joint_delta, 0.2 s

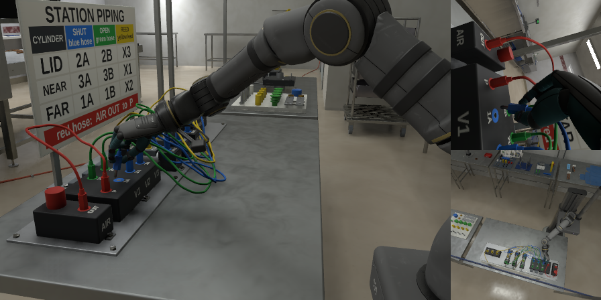R joints 18 44 -19 80 96 49 -140, 645 -199 97, 55 -15 -82, 70 63 35, 2, tips 9 30 104, 14 51 105, 6 38 52. Torso joints 530. Base. Camera 297 477 357, 19 -93 -31, -98 -20 0

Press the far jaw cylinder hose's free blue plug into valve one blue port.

R512505508500515515495498t503510497i501490497m500500500
